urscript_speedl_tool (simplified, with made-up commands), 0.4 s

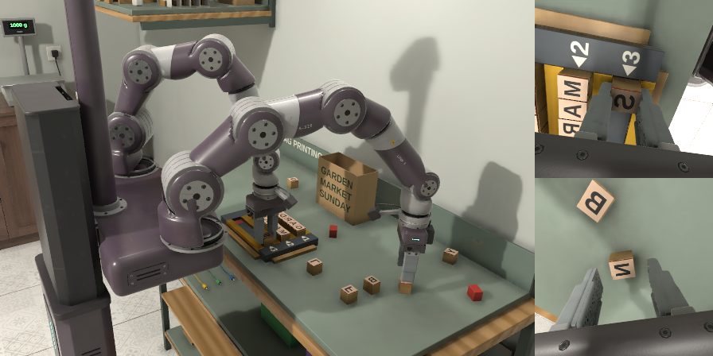R 334 649 965, -1 100 0, 12 0 99, 52. L 6 664 1131, 0 100 -1, -85 0 -53, 29. Base. Camera 1526, 1 40 92, 100 -2 0

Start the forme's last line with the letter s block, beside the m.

right: speedl(in_tool([0.000, 0.000, 0.000, 0.00, 0.00, 0.00]), a=5)
right: rq_move(114)
left: speedl(in_tool([0.007, 0.000, 0.011, 0.00, 0.00, 0.00]), a=5)
left: rq_move(136)
set_base([0.000, 0.000, 0.000])
